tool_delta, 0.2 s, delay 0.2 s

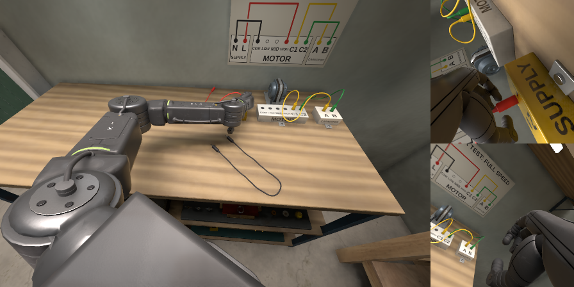R 348 107 212, 11 92 37, 27 -39 88, 13, tips 14 21 90, 14 58 91, 5 37 62, -8 34 55, -18 33 50. L 105 394 562, -24 39 89, -97 0 -26, 14, tips 14 -21 91, 14 -58 91, 6 -37 60, -8 -34 52, -18 -33 48. Base. Head 32 50. Camera 450, 0 77 64, 100 0 0

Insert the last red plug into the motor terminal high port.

R500500500500500500500t500500500i500500500m500500500r500500500l500500500 L498501477500500500501t500501500i500501500m500500502r500499503l500500502 B500500500
